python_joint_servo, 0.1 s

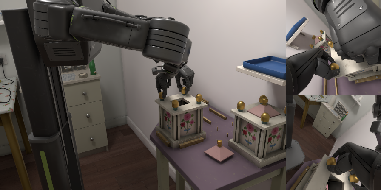R joints 80 22 -108 107 97 -42 -38, 350 53 175, 1 -2 -100, -40 91 -3, 8, tips 13 26 104, 13 56 105, 5 37 60, -8 34 54, -18 33 49. L joints 60 52 -86 121 46 -50 31, 437 101 174, -1 2 -100, -70 72 2, 6, tips 14 -27 104, 14 -56 105, 6 -36 58, -8 -33 52, -17 -33 47. Torso joints 850. Base. Camera 352 -877 555, -8 92 -37, 100 6 -6
right.servo_j([1.403, 0.389, -1.887, 1.861, 1.688, -0.725, -0.668])
right.gripper.move(0.008)
right.move_thumb(0.013, 0.026, 0.104)
right.move_index(0.013, 0.056, 0.105)
right.move_middle(0.005, 0.037, 0.060)
right.move_ring(-0.008, 0.034, 0.054)
right.move_little(-0.018, 0.033, 0.049)
left.servo_j([1.043, 0.910, -1.502, 2.106, 0.795, -0.881, 0.549])
left.gripper.move(0.006)
left.move_thumb(0.014, -0.027, 0.104)
left.move_index(0.014, -0.056, 0.105)
left.move_middle(0.006, -0.036, 0.058)
left.move_ring(-0.008, -0.033, 0.052)
left.move_little(-0.017, -0.033, 0.047)
torso.move(0.850)
base.move(0.000, 0.000, 0.000)

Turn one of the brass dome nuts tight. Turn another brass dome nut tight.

right.servo_j([1.279, 0.484, -1.806, 2.064, 0.979, -0.762, 0.300])
right.gripper.move(0.000)
right.move_thumb(0.015, 0.046, 0.096)
right.move_index(0.016, 0.036, 0.098)
right.move_middle(0.005, 0.037, 0.057)
right.move_ring(-0.008, 0.033, 0.053)
right.move_little(-0.017, 0.033, 0.048)
left.servo_j([1.185, 0.891, -1.598, 1.924, 1.453, -0.749, -0.392])
left.gripper.move(0.000)
left.move_thumb(0.014, -0.046, 0.097)
left.move_index(0.016, -0.037, 0.098)
left.move_middle(0.006, -0.036, 0.056)
left.move_ring(-0.008, -0.033, 0.050)
left.move_little(-0.017, -0.033, 0.046)
